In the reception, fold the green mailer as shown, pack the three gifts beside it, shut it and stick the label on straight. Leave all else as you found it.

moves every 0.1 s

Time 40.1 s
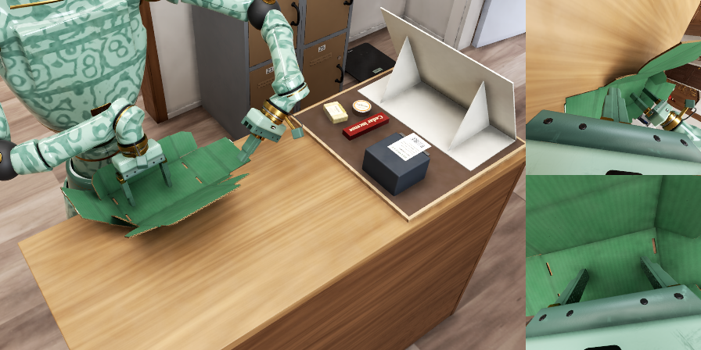C546 R428761478516597480422500438093e351722471 L485749495441568457446427458000e496700588

R498514500 L500529474496502508500
R498510500 L497516485498502503500
L498508494
L499502497
R499510501
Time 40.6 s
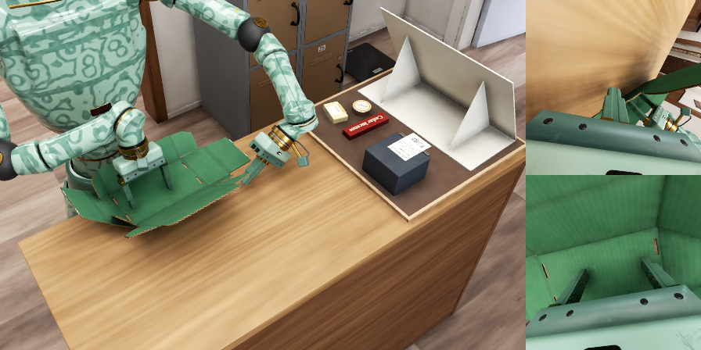C546 R428762478516596478422499438092e351722471 L485757488435561456451421463000e491706577

L499500499500500500500
hold
L499500498
L494501492
L489502488
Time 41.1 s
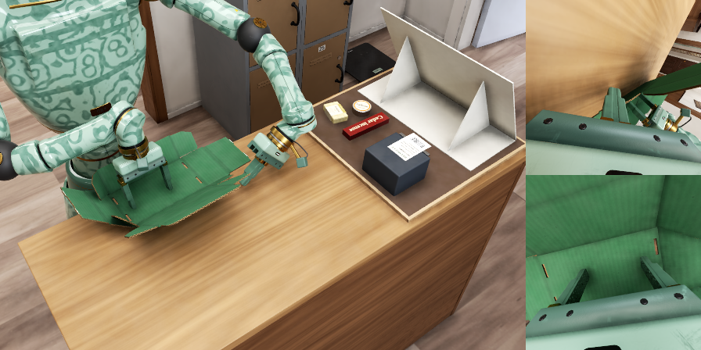C546 R428762478516596478422499438092e351722471 L483757487434561456451421463000e491706575

L485501491500499500500
L484499499
L486498511
L487497519
L487496522
